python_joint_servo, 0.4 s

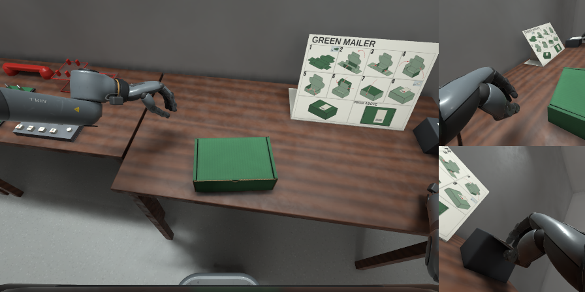R joints 16 39 24 23 1 45 27, 516 -769 76, 78 -42 -46, 40 -21 89, 14, tips 17 31 123, 25 61 125, 6 61 124, -14 61 121. L joints 90 70 -126 97 35 22 81, 603 157 157, -8 -46 -88, -80 56 -22, 10, tips 17 -33 123, 25 -60 125, 6 -60 124, -14 -61 121. Torso joints 674. Base. Head 0 54. Camera 123 0 639, 58 0 -81, 0 -100 0
right.servo_j([0.276, 0.677, 0.418, 0.398, 0.009, 0.785, 0.471])
right.gripper.move(0.014)
right.move_thumb(0.017, 0.031, 0.123)
right.move_index(0.025, 0.061, 0.125)
right.move_middle(0.006, 0.061, 0.124)
right.move_ring(-0.014, 0.061, 0.121)
left.servo_j([1.571, 1.227, -2.197, 1.697, 0.612, 0.388, 1.407])
left.gripper.move(0.010)
left.move_thumb(0.017, -0.033, 0.123)
left.move_index(0.025, -0.060, 0.125)
left.move_middle(0.006, -0.060, 0.124)
left.move_ring(-0.014, -0.061, 0.121)
torso.move(0.674)
base.move(0.000, 0.000, 0.000)
head.move(0.001, 0.949)

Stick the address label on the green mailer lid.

right.servo_j([0.280, 0.679, 0.416, 0.390, 0.010, 0.789, 0.471])
right.gripper.move(0.000)
right.move_thumb(0.017, 0.038, 0.123)
right.move_index(0.025, 0.053, 0.125)
right.move_middle(0.006, 0.053, 0.125)
right.move_ring(-0.014, 0.053, 0.121)
left.servo_j([1.571, 1.227, -2.197, 1.697, 0.612, 0.388, 1.408])
left.gripper.move(0.011)
left.move_thumb(0.017, -0.032, 0.124)
left.move_index(0.024, -0.061, 0.125)
left.move_middle(0.006, -0.060, 0.125)
left.move_ring(-0.014, -0.062, 0.121)
head.move(-0.001, 0.950)
